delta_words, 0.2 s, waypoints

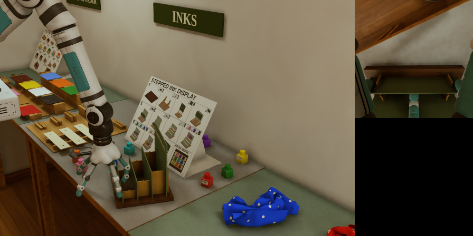R -232 713 1149, 5 100 1, 64 -4 76, 157, tips 0 -119 127, 110 -36 130, 52 73 147, -30 41 148, -85 -28 147. Base. Camera 1617, 0 38 92, 100 0 0

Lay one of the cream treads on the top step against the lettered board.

R left 2 up 31 tipaway 0 open 1t500500499i502499498m500500500r500500500l500499500 B500500500
